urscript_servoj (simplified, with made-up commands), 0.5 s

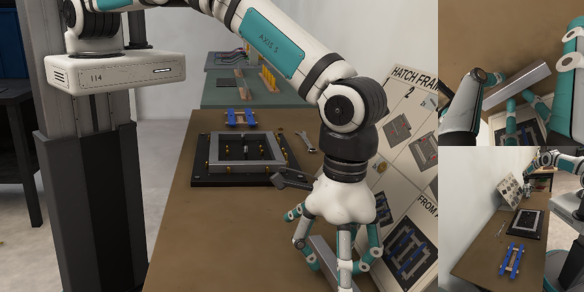R joints -5 74 48 0 58 -53, 774 62 886, 0 0 -100, 52 85 0, 43, tips 0 -29 147, 113 -36 129, 18 24 146, -17 24 147, -112 -36 130. Torso joints 791. Base. Camera 1029 -380 1255, -72 60 -34, 64 77 -1
servoj([-0.0867, 1.2868, 0.8382, -0.0019, 1.0156, -0.9320])
rq_move(185)
set_thumb([0.000, -0.029, 0.147])
set_index([0.113, -0.036, 0.129])
set_middle([0.018, 0.024, 0.146])
set_ring([-0.017, 0.024, 0.147])
set_little([-0.112, -0.036, 0.130])
set_torso([0.791])
set_base([0.000, 0.000, 0.0000])

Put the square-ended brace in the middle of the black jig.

servoj([-0.0863, 1.2937, 0.8317, -0.0019, 1.0130, -0.9325])
rq_move(215)
set_thumb([0.000, -0.019, 0.147])
set_middle([0.011, 0.016, 0.146])
set_ring([-0.012, 0.016, 0.147])
set_little([-0.112, -0.037, 0.130])
